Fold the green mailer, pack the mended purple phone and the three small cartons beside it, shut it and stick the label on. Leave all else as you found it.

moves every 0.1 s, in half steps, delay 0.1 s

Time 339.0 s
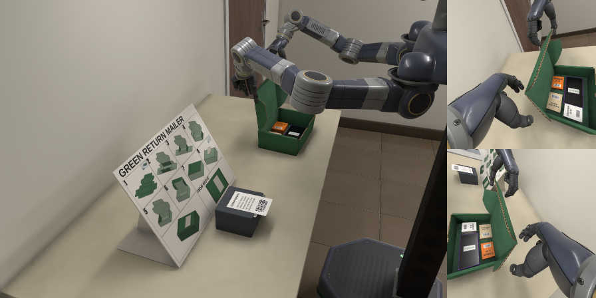C531 R549627620511597480409501457064t515507624i524586625m506586625r490540566l479539559e635612643 L522630564526596504529496404064t515493624i524414626m506413625r490460566l479461560e552587468

R500544481e502520497 L516534507
R502540480500502500500t500502500i500499500 L511510502500498500500t500498500i500503500m500503500
R507522484495514497500t500501500m500498500 L510498499502488497500t500495500i500502500m500502500l500500499
R512506488490526494500t500503500i500497500m500497500 L515498498503476490500t500496500i500502500m500503500l500499500e506490482
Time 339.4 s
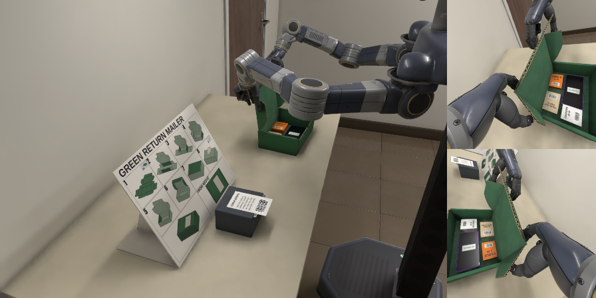C531 R548635616511598481410502457064t515508624i524586625m506586625r490540566l479539559e636615643 L524636566527596504530496405063t515492624i524414626m506414625r490460566l479461560e551589468

R512498488488530493500t501506500m500498500r500500499 L518498497504470489500t500497500i500501500e509482477
R510498487487530495500t501509500i500497500m500497500r500500497l500500498 L520498498506468490500t501494500i500504500m500504500r500500498l500500498
R510498487487532495500t502510500i500496500m500497500l500500497 L519498500508468491500t501492500i500505500m500504499r500500497l500500497
R511498486488532497500m500497500r500500497 L519498500509472493500t501494500r500500497l501500497
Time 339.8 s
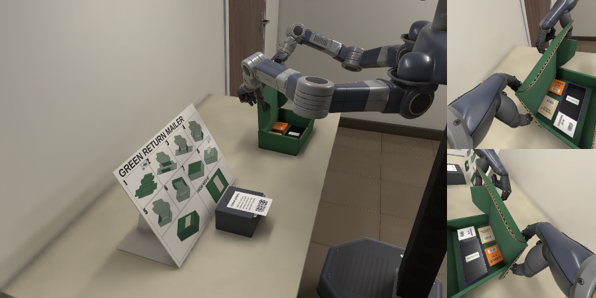C531 R550636613510594469402504480055t513513624i524583625m506583625r490540564l479539558e641620644 L528636566533593515552496415054t514487624i524418626m506418625r490460565l479461558e554585461

R511498486488532500500t502508500i500496500m500496500r500500497l501500497 L526502492513486505500t502493499i500504499m500505499r500500497l501499497
R511500486489530503500i500497500r500500497 L533504484520498517500t502496500i500503500m500503500r500500497
R521502484496516514500t503507499i500496500m500496499r500500497l500501498e538532502 L537506480522504522500t502495500i500503500m500503500r500500497l500500498e526512445
R532504482502502527500i500496500m500496500r500500497l500501498e554544499 L537508480523504523500r500500497l500500498e525512450
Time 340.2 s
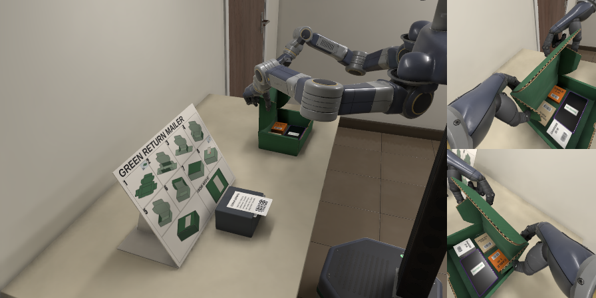C531 R552636610501592460400502502044t512519624i524578625m506579625r491540561l479539555e648626644 L533637564525592529559509420043t514481624i523423625m506423624r490460561l479460555e558585451

R537504480505496531500t503506499i500496499m500496499r499501498 L536510482523504523500t502494500i500505500m500504500l500500498e526520453
R539506481504496533500t503497501i500499500m500499500r500500503l500499502 L535514484522506522500m500504500r500499498l500499498e525528454
R536510482504494533500t503495501l500499503 L534518483522506522500t501497499e524534463
R534514483504494533500t504495501 L530518485520506521500t500499499i500503499m500501500r499498500l500499500e523538465
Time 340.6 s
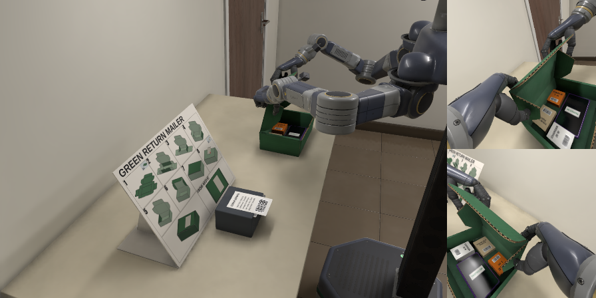C531 R558637607483591462402481500038t512521624i523574625m506575625r490540559l479540554e659636642 L539638561512590542553530421038t515478624i523424626m506426625r490460558l479460553e563588443

R533518484505494531500r500500502l500500502 L518512490513506513500t499500500i500502500m500499501r499499501l500500501e514528480
R532516486506494529500t505499500r499500502l500500502 Lr500500503l500501502e504514493
R520510491503496518500 L502502501500500500500t500500501i500501500l501501503
Rr500500502l500500502 Li500501500m500499500r500500503l501501503
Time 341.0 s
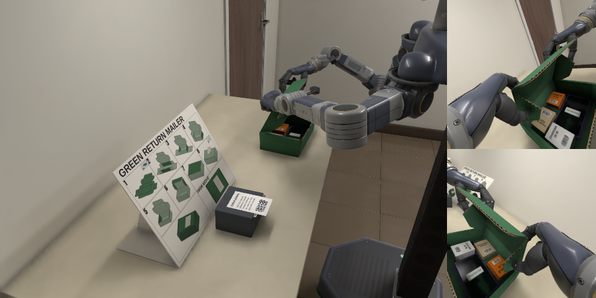C531 R564640604463586465409459495044t514517624i524575625m506576625r490540563l479539557e672650632 L543641559505586552546544423039t514480624i524424626m506426625r490459559l478459553e567593437

R501502498t502501500r500500502 Lt501500500r500500503
Rt500506500i500497500m500498500r500500501l501500500 Ll500501502
Rt500510499i500496499m500496499r500500497l501500497
Lr500500501
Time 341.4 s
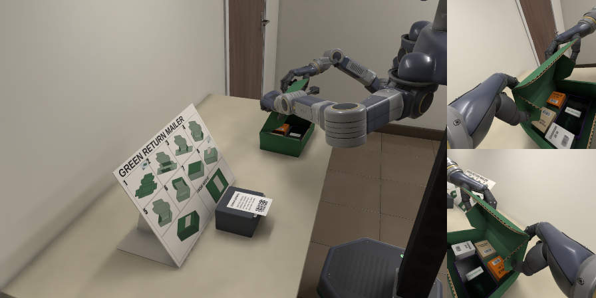C531 R565641604461585465410456494042t515518624i523575625m506575625r490540565l479539559e673651631 L543641559505586551547543423041t514481624i524425626m506425625r490459563l479461557e566592438

Rt500507499i500495499m500498500r500500497 Ll500500501
Rt501503500i500496500r500500497l501501498
R504500498501498503500t501501500i500497500l500500498 L504500498r500500501
R511506493504492509500i500499500r500501500l500500499 L513506489505502508500t501500500i500499500m500499500
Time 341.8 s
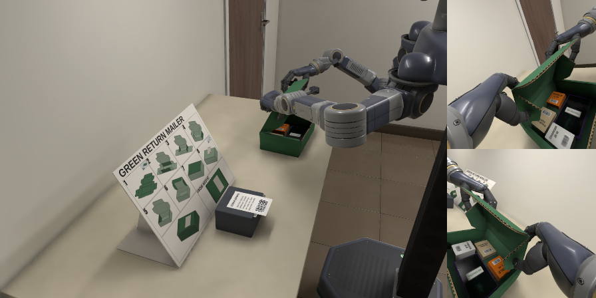C531 R565641604461585465410456494038t514521624i524575625m506572624r490540561l479540555e673652630 L543641559505586551547543423041t514481624i524425626m506425625r490459564l478461558e567592438

R521514484507486516500t500501500i500500499r500500502l500499501 L523514481510506515500t501501500i500498500m500498500r500501501l500500501
R525520485508482521500t500499500i500502500m500502500 L525520478514512520500t501502500m500498500r500500502
R524522487510480522500t500501500i500499500m500500499 L523522481514516520500t502503500i500498500m500497500r500500502
R520520491512480519500t500499500i500501500m500502499 L518520485509518520500t502504500i500498500r500500501
